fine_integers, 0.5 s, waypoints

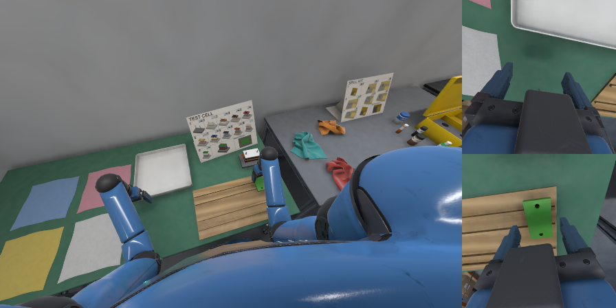R 426 -296 877, 1 0 -100, 3 -100 0, 76. L 464 336 907, 0 0 -100, -1 -100 0, 94. Base. Head -17 54. Camera 100 -21 1657, 55 -17 -81, -30 -95 0
42635,-29639,87696,-31395,-500,-101,7558,46441,33642,90728,-31414,159,-26,9400,0,0,0,-3015,9506

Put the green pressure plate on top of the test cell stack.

41945,-29633,83020,-31404,447,-41,7558,46443,33641,90727,-31413,158,-26,9400,1,8,1,-3028,9505
